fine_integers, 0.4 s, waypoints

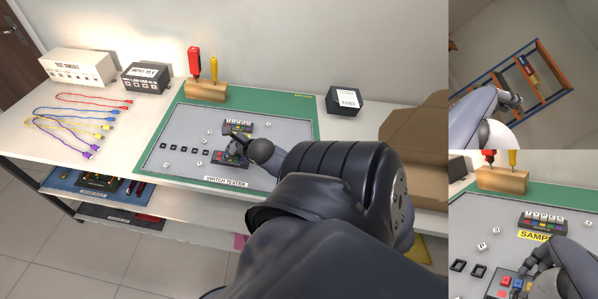R 383 -441 888, 48 24 -84, 39 -92 -4, 10, tips 15 29 125, 16 65 125, 7 44 70, -10 41 62, -21 40 57. L 580 297 1396, 96 -24 13, -24 -97 -3, 96, tips 15 12 123, 21 -106 124, 4 -106 125, -13 -107 122, -28 -104 102. Base. Head -52 50. Camera 97 -60 1480, 39 -50 -77, -79 -61 0
38263,-44056,88804,-28262,-5518,-8132,1027,1512,2886,12493,1559,6458,12546,654,4367,7031,-965,4070,6221,-2149,3978,5675,58023,29662,139610,19547,-2699,22313,9600,1504,1197,12309,2111,-10564,12424,399,-10618,12530,-1256,-10691,12154,-2815,-10437,10222,0,0,0,-9090,8789

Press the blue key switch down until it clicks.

38283,-44068,89550,-28266,-5525,-8134,52,1512,3686,12393,1583,5623,12555,651,4401,7464,-967,3976,6608,-2137,3912,5945,58025,29661,139614,19546,-2700,22313,9600,1502,1195,12310,2112,-10563,12425,399,-10616,12531,-1257,-10692,12153,-2816,-10436,10223,12,0,0,-9085,8788
